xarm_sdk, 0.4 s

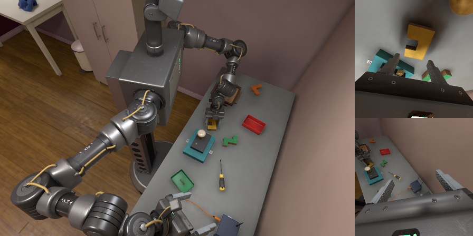R 325 -520 507, 71 48 -52, 68 -65 33, 110. L 362 98 53, 5 -26 -96, 98 18 0, 72. Base. Camera 277 -649 1173, -11 55 -83, 98 22 2
right.set_servo_cartesian([324.8, -520.0, 507.3, 147.6, -51.8, 73.0])
right.set_gripper_position(850)
left.set_servo_cartesian([362.1, 97.9, 52.9, 180.0, 15.4, 100.5])
left.set_gripper_position(558)
base.move(0.0, 0.0, 0.0)

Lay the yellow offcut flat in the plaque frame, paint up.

right.set_servo_cartesian([324.8, -519.6, 507.5, 147.6, -51.8, 73.0])
left.set_servo_cartesian([362.1, 98.5, 30.8, 180.0, 15.4, 100.5])
